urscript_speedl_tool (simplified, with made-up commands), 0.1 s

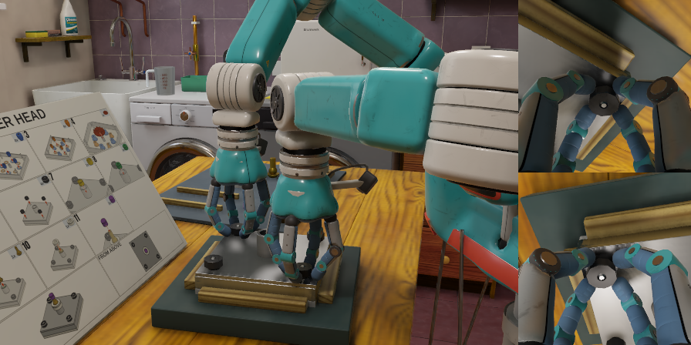R -33 308 790, 0 100 0, 39 0 -92, 25, tips 0 -20 123, 19 0 122, 0 19 123, -21 0 123. L 52 309 645, 0 100 0, 89 0 -46, 25, tips 0 19 123, 20 0 123, 0 -20 123, -19 0 123. Base. Camera 383, 0 27 96, 100 1 0

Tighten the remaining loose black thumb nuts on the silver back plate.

right: speedl(in_tool([0.005, 0.002, -0.006, 0.00, 0.01, -1.93]), a=5)
right: rq_move(183)
right: set_thumb([0.000, 0.000, 0.000])
right: set_index([0.010, 0.000, 0.009])
right: set_middle([0.000, 0.000, 0.000])
right: set_ring([0.000, 0.000, 0.000])
left: speedl(in_tool([-0.006, 0.002, 0.000, -0.01, 0.01, -2.01]), a=5)
left: rq_move(179)
left: set_thumb([0.000, 0.021, 0.000])
left: set_index([0.018, 0.000, 0.000])
left: set_middle([0.000, -0.017, 0.000])
left: set_ring([-0.020, 0.000, 0.000])
set_base([0.000, 0.000, 0.00])
